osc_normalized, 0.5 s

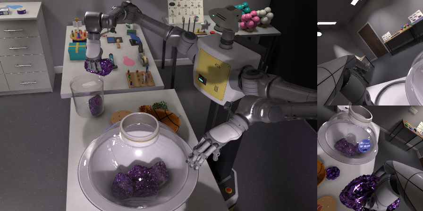R 594 -328 464, -20 -22 -95, 62 72 -30, 18, tips 15 27 135, 26 61 136, 6 61 136, -11 60 132. L 597 433 507, 38 0 -93, -93 0 -38, 104, tips 9 10 133, 25 -112 135, 6 -113 135, -11 -113 131. Base. Camera 1103 822 1204, -49 -62 -62, -81 59 5

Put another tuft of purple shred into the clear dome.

[0.071, 0.676, 0.282, 0.059, -0.060, -0.041, 0.94, 0.000, 0.000, 0.000, 0.000, 0.000, 0.000, 0.000, 0.000, 0.000, 0.000, 0.000, 0.000, 0.000, 0.002, -0.001, 0.000, 0.000, 0.000, -1.00, 0.000, 0.000, 0.000, 0.000, 0.000, 0.000, 0.000, 0.000, 0.000, 0.000, 0.000, 0.000, 0.000, 0.000, 0.000]
